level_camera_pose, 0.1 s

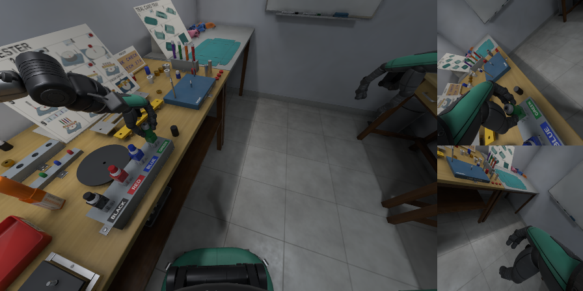R 411 226 336, 0 100 0, -23 0 97, 47, tips 15 16 125, 24 77 125, 6 78 125, -9 41 66, -21 39 60. L -212 310 311, 0 100 0, -37 0 -93, 20, tips 15 -28 124, 24 -62 126, 6 -64 125, -10 -42 56, -22 -42 51. Base. Camera 427, 0 78 63, 100 -1 0
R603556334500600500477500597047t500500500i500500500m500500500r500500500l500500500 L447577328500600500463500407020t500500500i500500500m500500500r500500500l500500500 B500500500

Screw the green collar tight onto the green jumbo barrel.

R603557334500600500477500597047m500499500 L447578328500600500432500426005t501488497i499507498m500505498
